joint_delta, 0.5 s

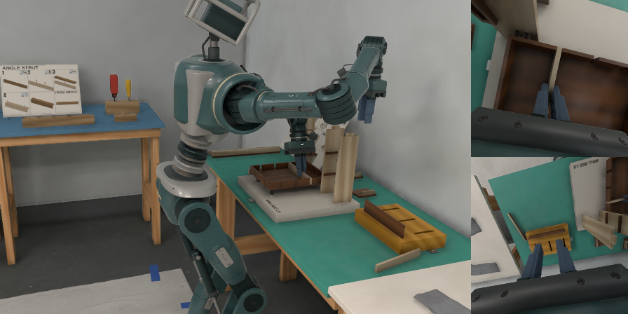R joints 113 66 -85 105 -73 112 -136, 399 -329 389, 0 0 -100, 1 100 0, 24. L joints 78 32 -102 105 -99 56 -17, 402 26 85, -1 -35 -94, -100 1 0, 7. Torso joints 408. Base. Camera -489 -1543 744, 35 88 -32, 93 -35 3

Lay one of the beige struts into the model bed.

L501496498496499505502517 B500500500
